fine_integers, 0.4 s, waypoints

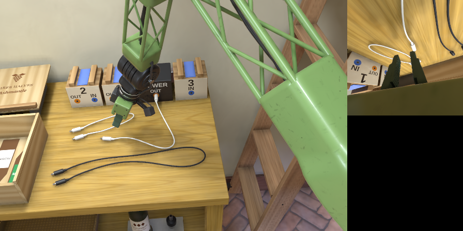R 906 -6 913, 35 23 -91, -56 83 0, 25. Base. Camera 141 390 1697, 57 -47 -68, -67 -74 -5
90645,-565,91327,-8005,26070,1671,2515,0,0,0

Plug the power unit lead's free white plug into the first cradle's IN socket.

91070,2207,89336,-9869,25332,2212,2515,-10,3,2
